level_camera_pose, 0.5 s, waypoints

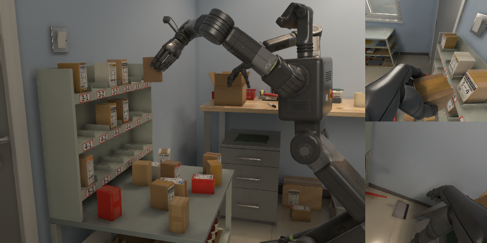R 312 168 1866, 0 100 0, -86 0 52, 96, tips 15 -12 123, 21 106 124, 4 106 125, -13 107 122, -28 104 102. L -113 36 1378, -64 77 3, 4 -1 100, 50, tips 16 -11 125, 21 -76 126, 4 -76 125, -13 -76 122, -28 -90 109. Base. Camera 1237, 0 19 98, 100 1 0
R578542716500600500414500552096t500500500i500500500m500500500r500500500l500500500 L472509595436577503504499600050t500500500i500500500m500500500r500500500l500500500 B500500500

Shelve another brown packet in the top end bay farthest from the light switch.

R578542717500600500414500552096 L472509595436577503504499600035t501485499i500509499m500505499r500501500 B501499394
